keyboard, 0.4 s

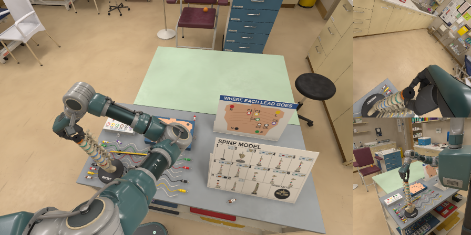R -411 578 330, -1 100 0, -99 -1 -11, 13, tips 15 27 125, 16 65 126, 7 44 70, -10 41 62, -21 40 56. Base. Camera 969, -4 82 58, 100 5 0

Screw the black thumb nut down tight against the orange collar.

> s1 z6 thumb -7 -23 6 index -1 22 6
